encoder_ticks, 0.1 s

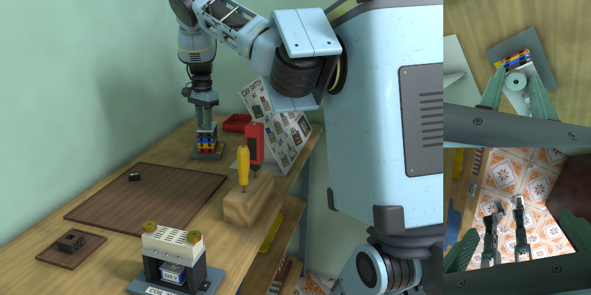R joints 101 37 -57 131 -77 116 -85, 330 -157 301, 0 0 -100, 0 -100 0, 110. L joints -37 147 15 86 135 -47 136, 527 392 120, -2 1 -100, 85 53 -1, 33. Torso joints 460. Base. Camera -723 545 572, 91 -15 -39, -18 -98 -4
3193,2470,1403,3542,1173,3362,1080,110,1623,3721,2218,3023,3582,1515,3599,33,460,0,0,2048

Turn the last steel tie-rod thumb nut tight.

3196,2468,1404,3541,1176,3363,1082,110,1624,3720,2218,3022,3586,1514,3731,23,459,0,0,2048
